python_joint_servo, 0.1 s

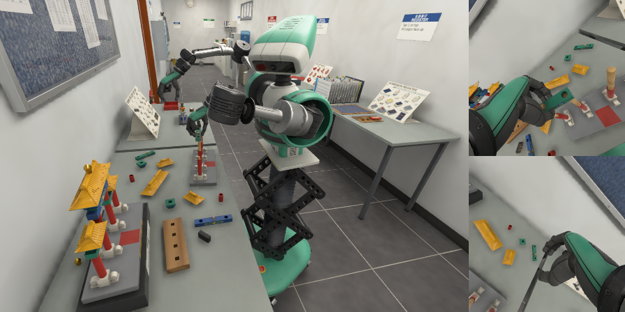R joints -6 121 22 112 102 -53 33, 498 -298 349, 0 0 -100, 100 8 0, 41, tips 15 19 124, 24 75 125, 6 75 125, -10 40 66, -21 39 59. L joints 112 14 -95 118 68 -89 100, 381 -83 248, -1 2 -100, -100 8 1, 19, tips 15 -30 124, 25 -63 125, 6 -64 125, -10 -43 56, -22 -42 51. Torso joints 263. Base. Camera 437 865 672, -20 -84 -50, -98 22 3
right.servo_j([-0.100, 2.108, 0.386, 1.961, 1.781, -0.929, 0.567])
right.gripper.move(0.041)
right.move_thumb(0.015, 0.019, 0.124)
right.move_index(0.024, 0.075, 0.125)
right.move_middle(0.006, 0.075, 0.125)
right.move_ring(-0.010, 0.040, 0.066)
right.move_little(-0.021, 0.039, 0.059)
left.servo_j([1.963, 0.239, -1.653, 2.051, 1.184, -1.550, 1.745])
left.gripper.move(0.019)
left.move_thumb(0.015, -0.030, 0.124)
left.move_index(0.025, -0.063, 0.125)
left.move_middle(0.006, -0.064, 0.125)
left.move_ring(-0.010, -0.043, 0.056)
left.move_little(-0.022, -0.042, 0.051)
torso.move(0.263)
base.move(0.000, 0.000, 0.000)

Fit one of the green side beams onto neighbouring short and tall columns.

right.move_thumb(0.015, 0.018, 0.124)
right.move_index(0.024, 0.074, 0.125)
right.move_ring(-0.010, 0.040, 0.065)
right.move_little(-0.022, 0.040, 0.059)
left.servo_j([1.948, 0.239, -1.670, 2.056, 1.161, -1.537, 1.748])
left.gripper.move(0.004)
left.move_thumb(0.017, -0.046, 0.118)
left.move_index(0.023, -0.055, 0.122)
left.move_middle(0.005, -0.057, 0.123)
left.move_little(-0.021, -0.041, 0.052)
